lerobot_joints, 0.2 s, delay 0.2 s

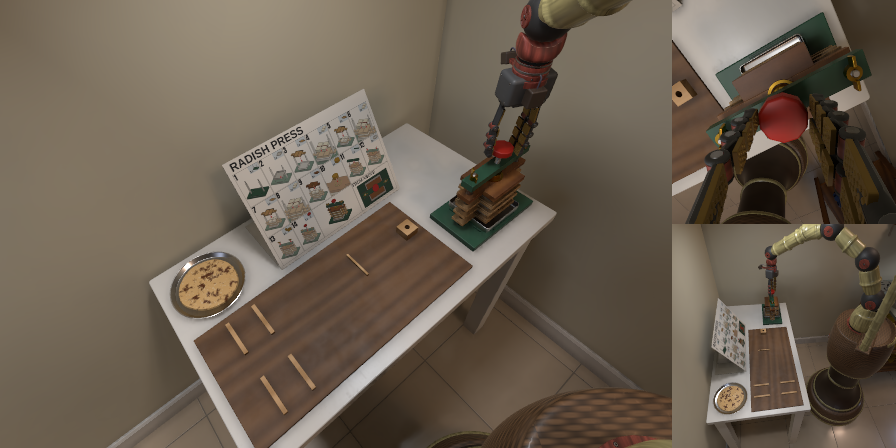R joints 0 27 26 74 0 53 168, 699 -1 233, 1 0 -100, 20 -98 0, 52. Torso joints 255. Camera 47 335 801, 62 6 -78, -1 -100 -8
{"j1.pos": 0.3, "j2.pos": 26.8, "j3.pos": 26.1, "j4.pos": 73.7, "j5.pos": 0.4, "j6.pos": 52.8, "j7.pos": 168.2, "grip.pos": 40, "t1.pos": 255.3}

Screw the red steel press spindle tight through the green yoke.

{"j1.pos": 0.3, "j2.pos": 27.0, "j3.pos": 26.0, "j4.pos": 73.6, "j5.pos": 0.6, "j6.pos": 53.0, "j7.pos": 167.8, "grip.pos": 48, "t1.pos": 255.3}
